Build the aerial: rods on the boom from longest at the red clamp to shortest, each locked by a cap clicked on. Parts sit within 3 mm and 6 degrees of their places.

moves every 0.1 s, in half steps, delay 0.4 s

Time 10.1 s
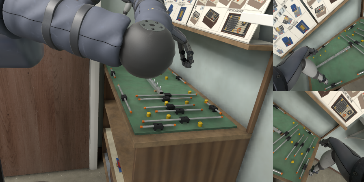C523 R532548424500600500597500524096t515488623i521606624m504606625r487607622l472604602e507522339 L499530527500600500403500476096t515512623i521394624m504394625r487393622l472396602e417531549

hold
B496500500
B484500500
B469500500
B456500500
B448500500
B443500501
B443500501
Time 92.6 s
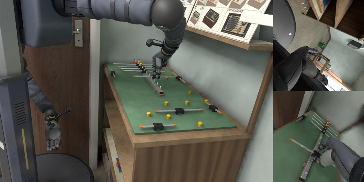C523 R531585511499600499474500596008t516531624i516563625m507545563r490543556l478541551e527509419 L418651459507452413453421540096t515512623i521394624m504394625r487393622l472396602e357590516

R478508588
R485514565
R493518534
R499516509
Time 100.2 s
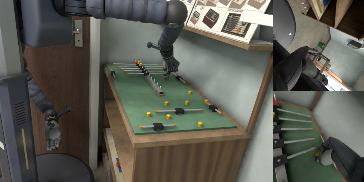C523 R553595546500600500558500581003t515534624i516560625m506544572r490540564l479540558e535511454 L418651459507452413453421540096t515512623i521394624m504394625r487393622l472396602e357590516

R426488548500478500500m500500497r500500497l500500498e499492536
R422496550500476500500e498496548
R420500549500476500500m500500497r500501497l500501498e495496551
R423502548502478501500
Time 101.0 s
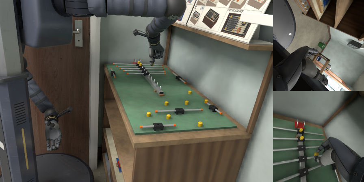C523 R525586563500600500534500594003t515534624i516560626m506544565r490541558l479540552e534505466 L418651459507452413453421540096t515512623i521394624m504394625r487393622l472396602e357590516

R496510502
R500504500500500500500m500500499r500502499
hold
hold
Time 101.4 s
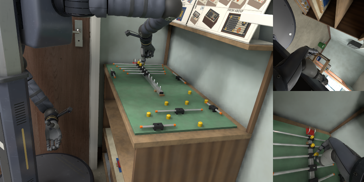C523 R519588567500600500527500596003t515534624i516560626m506545563r490541557l478541551e533508473 L418651459507452413453421540096t515512623i521394624m504394625r487393622l472396602e357590516

R498500499501500498500
R495502496506500495500
R496504495506500495500
R500506497
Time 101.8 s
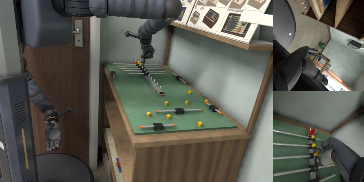C523 R519589568500600500527500596003t515534624i516560626m506545562r490543556l478541551e533508473 L418651459507452413453421540096t515512623i521394624m504394625r487393622l472396602e357590516

R500508500
R499508502
R500508500
R500508500
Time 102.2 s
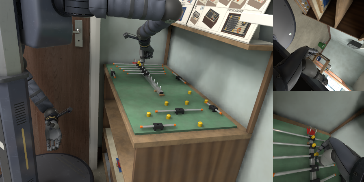C523 R518590567503600503527496596003t515534624i516560626m506545562r490543556l478541551e534510472 L418651459507452413453421540096t515512623i521394624m504394625r487393622l472396602e357590516

R500508500
hold
hold
hold
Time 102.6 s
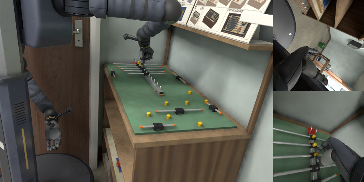C523 R518592567503600503527496596003t515534624i516560626m506545562r490543556l478541551e533511472 L418651459507452413453421540096t515512623i521394624m504394625r487393622l472396602e357590516

R500498500t501505498i501494498
Rt501500500i500499500
Rt500499500i500502500
R498498499t500498500i500503500
R500494500t500496500i500504500
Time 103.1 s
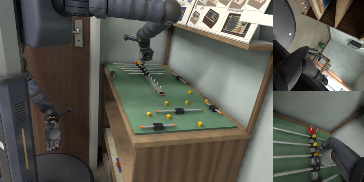C523 R518592567503600503527496596004t515534624i516560626m506545562r490543556l478541551e533511472 L418651459507452413453421540096t515512623i521394624m504394625r487393622l472396602e357590516

R500490500t500496500
R500484500i499502500m500499504r500499502l500499502e501484498
R498480496m500499506r500500504l500499503
R496484482t500499500r500499504l501497504
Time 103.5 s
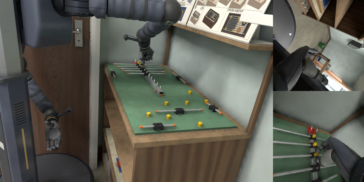C523 R518591567503600503527496596008t515531624i516564626m506545562r490543556l478541551e533511472 L418651459507452413453421540096t515512623i521394624m504394625r487393622l472396602e357590516

R497492470r500497504l501499505
R498498476m500498504r500497504
R499504487m500498504r500498504l500500503
R498516496r500500502
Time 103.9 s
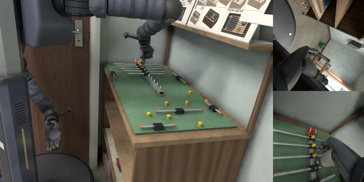C523 R518588566503600503527496596011t515529624i515566626m506544568r490542560l478540554e534508470 L418651459507452413453421540096t515512623i521394624m504394625r487393622l472396602e357590516

R498526499m500500502r500500502l500500502
R500538500
R500554497m500501501r500501502
R497554493i500504501m500501501
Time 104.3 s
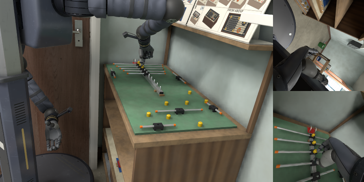C523 R517588562503600504527496596011t515528624i515566626m507542571r490539564l479539558e534509467 L418651459507452413453421540096t515512623i521394624m504394625r487393622l472396602e357590516

R497554490i499506502
Ri499507502m500501501
Ri499508503
R497546488t500494500i499515503
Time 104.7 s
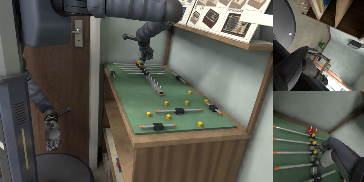C523 R518590563504600508527491596009t515528624i516561624m507542573r490540566l478539560e534512467 L417651458507452412453421539096t515512623i521394624m504394625r487393622l472396602e357590516

R498522489i499518504e500490507
R500494490t500495500i499519503e500476503
R503482490492498501500i499518503e503476492
R507476480497496500500i500508501e502478477
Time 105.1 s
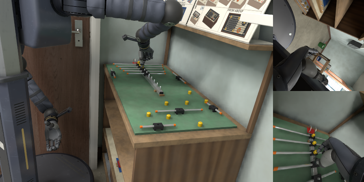C523 R518590563504600508527491596011t515527624i516562623m507543574r490540566l478539560e534512467 L417651458507452412453421539096t515512623i521394624m504394625r487393622l472396602e357590516

R513478448500494500500i500494499
R524486419499490502500i500490499
R530496403497488500500
R531500402497488500500
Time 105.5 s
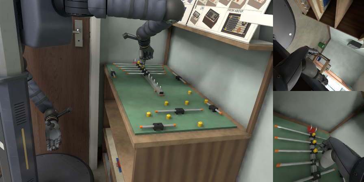C523 R518587560503600504526496597026t515522624i515582627m507543574r490540566l478539560e535507464 L418651459507452413453421540096t515512623i521394624m504394625r487393622l472396602e357590516

R530502401499488502500
R530500401499486502500e475510388
R528500399499486502500e465520388
R531500399499488502500
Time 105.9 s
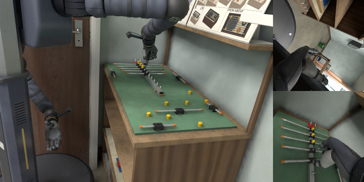C523 R524585540502600503518496598021t515522624i515573626m507543574r490540566l478539560e534506443 L418651458507452413453421540096t515512623i521394624m504394625r487393622l472396602e357590516

R531500399497486500500
R531500402498486499500
R531500402498486499500
R531500399497486500500
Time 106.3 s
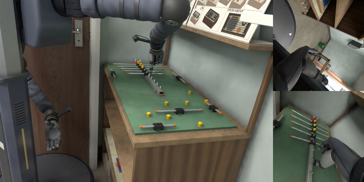C523 R530585518501600503509497600021t515522624i515573626m507543574r490540566l478539560e527509419 L418651459507452412453421539096t515512623i521394624m504394625r487393622l472396602e357590517

R531500399499486502500
R531500399499486502500
R530502401497486500500
R531500402498486499500e452518460
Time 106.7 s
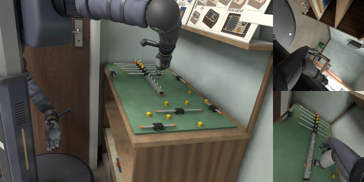C523 R536585499501600502500498600021t515522624i515573626m507543574r490540566l478539560e515512401 L418651459507452413453421540096t515512623i521394624m504394625r487393622l472396602e357590517

R533500400498488499500e456522468
R531502399497488500500
R530502401497486500500
R530504403497486500500
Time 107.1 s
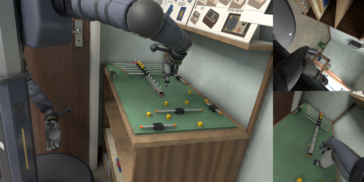C523 R544585475500600502489498599021t515522624i515573626m507543574r490540566l478539560e503515390 L418651459507452413453421540096t515512623i521394624m504394625r487393622l472396602e357591517

R527516418497490500500
R520528438499492502500
R510532465
R504526488498498499500
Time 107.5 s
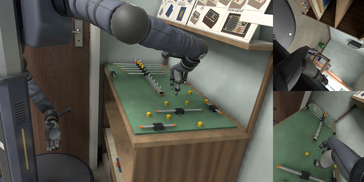C523 R549585455500600501481499598021t515522624i515573626m507543574r490540566l478539560e497517386 L418651458507452413453421540096t515512623i521394624m504394625r487393622l472396602e357590516

R500514500
R499504502
hold
hold
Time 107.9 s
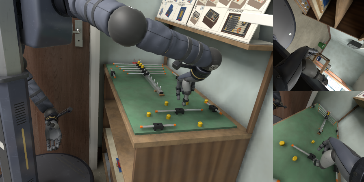C523 R553591444499600501477499597021t515522624i515573626m507543574r490540566l478539560e497518386 L418651459507452412453421539096t515512623i521394624m504394625r487393622l472396602e357590516

R500518500t500504500i500493500
R500534500e504514505
R500534500i500493499e504514505
R500522500t500504500i501493500e506504505
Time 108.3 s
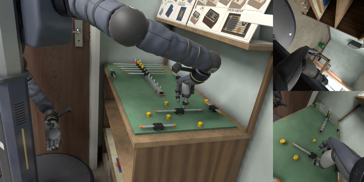C523 R553592444500600500476500597021t515522624i515573626m507543574r490540566l478539560e497518386 L418651459507452413453421540096t515512623i521394624m504394625r487393622l472396602e357590516

R498510499t500504500i501494500
R498504499t500504500i501495500
Rt500500499i500498499
R500498500t501506499i501492498r500500499l501500499
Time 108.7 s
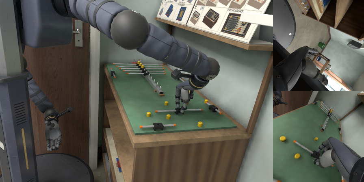C523 R553599444500600500476500597012t515527624i515563626m507543574r490540566l478539560e499520387 L418651459507452413453421540096t515512623i521394624m504394625r487393622l472396602e357590516

R500484500t501512497i502487496m500500497r500500497l501500497
R498464503t502517495i503483494
R493444520t501517495m500500497r500500497l501500497
R488436541t501517495m500500497r500500497l500500497
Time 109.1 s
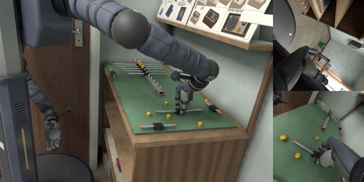C523 R553599444500600500476500597010t515527624i516561625m507543574r490540566l479539560e499520387 L418651459507452413453421540096t515512623i521394624m504394625r487393622l472396602e357590516

R481452568m500500497r500500497
R473476589t502517495m500500497r500500497l500500498
R470492599m500500497r500500497l500501498
R469500601
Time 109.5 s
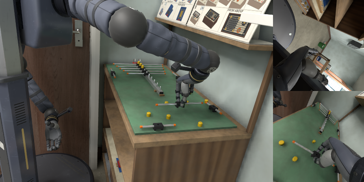C523 R551587450500600500476500597008t515529624i516560625m507544569r490540562l479539555e497518386 L418651459507452413453421540096t515512623i521394624m504394625r487393622l472396602e357590516

R469500601m500500497r500501498l500501498e543492533
R469498601e547492541
R471498602e553488550
R472500601m500501498r499501499l500501499
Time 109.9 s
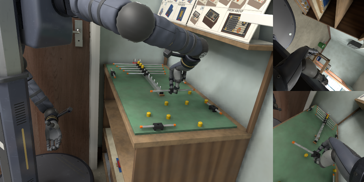C523 R545585471500600500476500597008t515529624i516560625m507544566r490540558l479540553e504515390 L418651459507452413453421540096t515512623i521394624m504394625r487393622l472396602e357590516

R470502599
R470498599
R470498599t503517495r500501499
R469500601500498500500
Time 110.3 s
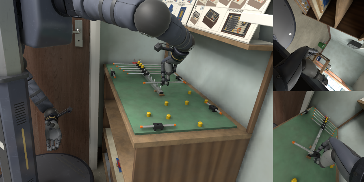C523 R539585491500600500476500597008t515529624i516560625m507544564r490541557l478541552e515512401 L418651459507452413453421540096t515512623i521394624m504394625r487393622l472396602e357590516

R469500601
R471500598e537484593
R473504589e529482590
R475510576503500500500e521488577
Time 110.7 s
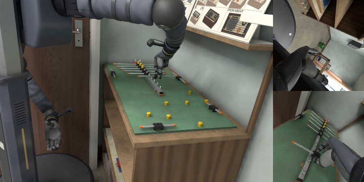C523 R532585515500600499475501597009t516529624i516560625m507545563r490542556l478542551e527508418 L418651459507452413453421540096t515512623i521394624m504394625r487393622l472396602e357590516

R486518547e511498553
R494520518
R500512503
hold
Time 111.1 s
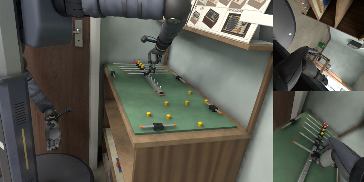C523 R526587533500600500475500597009t516529624i516560625m507545563r490542556l478542551e533505437 L418651459507452413453421540096t515512623i521394624m504394625r487393622l472396602e357590516

hold
hold
hold
hold
